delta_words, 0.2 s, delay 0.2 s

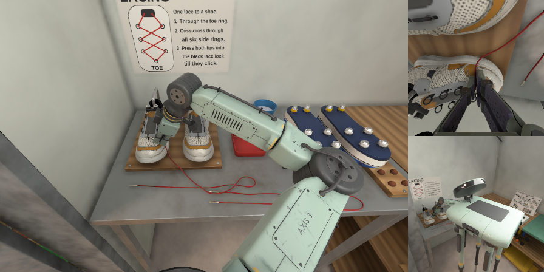R -151 427 467, -43 88 23, -5 23 -97, 2. Base. Head -17 41. Camera 516, 0 66 75, 100 0 0

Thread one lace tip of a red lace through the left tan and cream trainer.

R left 9 up 11 away 2 cw 2 tipright 7 close 1 B500500500
